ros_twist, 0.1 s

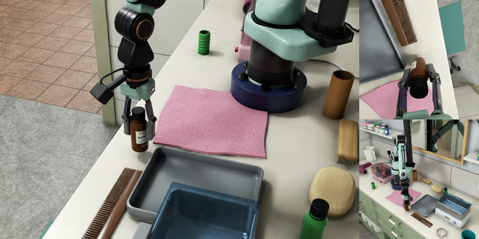R 349 69 911, 0 0 -100, 67 -74 0, 31. Camera 578 642 1378, -39 -71 -59, -88 47 2

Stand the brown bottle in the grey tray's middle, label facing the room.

twist: {linear: {x: 0.002, y: -0.001, z: 0.074}, angular: {x: 0.00, y: 0.00, z: 0.00}}
gripper: {position: 0.021}
